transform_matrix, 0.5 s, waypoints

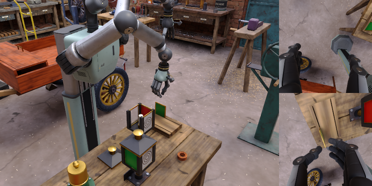R 441 68 193, -5 -8 -100, -48 -87 10, 17, tips 0 -18 145, 23 17 147, 0 17 146, -23 17 147. L 330 453 396, 0 0 -100, 0 -100 0, 126, tips 0 76 145, 23 -74 147, 0 -74 147, -23 -74 147. Base. Camera 848 -1053 870, -38 78 -50, 90 43 -1
right matrix: 0.876 -0.480 -0.046 0.441 -0.483 -0.872 -0.085 0.068 0.000 0.097 -0.995 0.193; gripper: 0.017; thumb: 0.000 -0.018 0.145; index: 0.023 0.017 0.147; middle: 0.000 0.017 0.146; ring: -0.023 0.017 0.147
left matrix: 1.000 0.000 -0.002 0.330 0.000 -1.000 -0.001 0.453 -0.002 0.001 -1.000 0.396; gripper: 0.126; thumb: 0.000 0.076 0.145; index: 0.023 -0.074 0.147; middle: 0.000 -0.074 0.147; ring: -0.023 -0.074 0.147
base: 0.000 0.000 0.000

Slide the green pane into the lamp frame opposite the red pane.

right matrix: 0.959 -0.284 -0.022 0.443 -0.284 -0.954 -0.097 0.073 0.006 0.099 -0.995 0.135; gripper: 0.018; thumb: 0.000 -0.019 0.145; middle: 0.000 0.017 0.147
left matrix: 1.000 0.000 -0.002 0.331 0.000 -1.000 -0.003 0.452 -0.002 0.003 -1.000 0.396
